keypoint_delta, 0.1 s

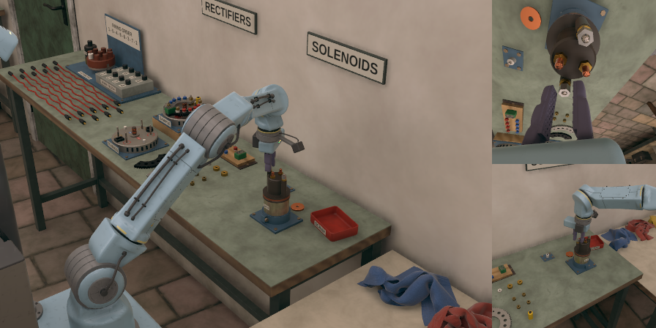R 54 913 1649, 0 100 0, -35 0 -94, 22. Camera 1080, 0 48 88, 100 1 0

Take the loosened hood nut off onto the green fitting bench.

R496500503515500490485500510
